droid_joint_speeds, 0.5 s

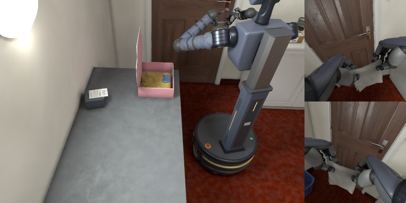R joints 53 33 -50 128 30 -86 78, 518 -44 1015, 22 42 -88, 97 -7 21, 0, tips 14 40 123, 21 54 126, 3 55 125, -12 49 121, -27 50 110. L joints 51 33 -47 125 35 -80 69, 524 37 1015, 16 -45 -88, -98 6 -21, 0, tips 16 -39 124, 21 -55 126, 4 -53 125, -12 -51 120, -28 -50 109. Torso joints 664. Base. Camera -1086 879 1879, 70 -15 -70, -20 -98 1

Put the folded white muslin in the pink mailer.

[0.00, 0.00, 0.00, -0.01, 0.01, 0.01, -0.01, 1.00, 0.000, 0.000, 0.000, 0.000, 0.000, 0.000, 0.000, 0.000, 0.000, 0.000, 0.000, 0.000, 0.000, 0.000, 0.000, 0.00, 0.00, 0.00, 0.00, 0.00, 0.00, 0.00, 1.00, 0.000, 0.000, 0.000, 0.000, 0.000, 0.000, 0.000, 0.000, 0.000, 0.000, 0.000, 0.000, 0.000, 0.000, 0.000, 0.000, 0.000, 0.000, 0.536]
